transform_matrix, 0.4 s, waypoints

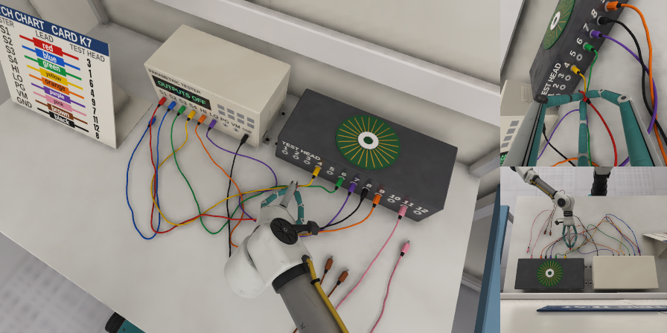R 671 -257 56, 80 1 -60, -60 -1 -80, 7, tips 0 -7 198, 11 4 199, -10 4 199. Base. Camera 386 -288 724, 40 21 -89, 47 -88 0
matrix: 0.016 -0.604 0.797 0.671 -1.000 -0.009 0.013 -0.257 -0.001 -0.797 -0.604 0.056; gripper: 0.007; thumb: 0.000 -0.007 0.198; index: 0.011 0.004 0.199; middle: -0.010 0.004 0.199
base: 0.000 0.000 0.000

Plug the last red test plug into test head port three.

matrix: 0.036 -0.624 0.781 0.694 -0.999 -0.019 0.031 -0.257 -0.005 -0.781 -0.624 0.059; gripper: 0.000; thumb: 0.000 0.000 0.195; index: -0.007 -0.003 0.192; middle: 0.008 -0.003 0.192
